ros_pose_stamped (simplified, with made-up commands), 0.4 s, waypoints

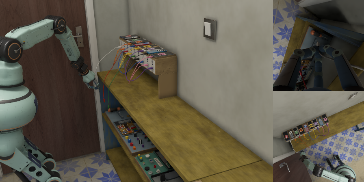R 521 422 675, 49 15 -86, 87 -12 48, 0, tips 0 -8 147, 8 5 148, -5 3 147. Base. Camera -34 -1595 1460, 37 85 -37, 91 -41 -5
pose: {position: {x: 0.5213, y: 0.4217, z: 0.6751}, orientation: {x: 0.710, y: 0.652, z: 0.242, w: 0.114}}
gripper: {position: 0.0000}
thumb: {thumb_x: 0.0000, thumb_y: -0.0079, thumb_z: 0.1469}
index: {index_x: 0.0085, index_y: 0.0046, index_z: 0.1477}
middle: {middle_x: -0.0053, middle_y: 0.0032, middle_z: 0.1470}
base: {forward: 0.0000, left: 0.0000, turn_left: 0.000}

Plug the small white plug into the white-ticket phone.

pose: {position: {x: 0.4871, y: 0.4247, z: 0.7521}, orientation: {x: 0.552, y: 0.783, z: 0.211, w: 0.195}}
gripper: {position: 0.0002}
thumb: {thumb_x: 0.0000, thumb_y: 0.0022, thumb_z: 0.1418}
index: {index_x: -0.0066, index_y: -0.0034, index_z: 0.1387}
middle: {middle_x: 0.0067, middle_y: -0.0038, middle_z: 0.1390}
base: {forward: 0.0001, left: 0.0000, turn_left: 0.000}
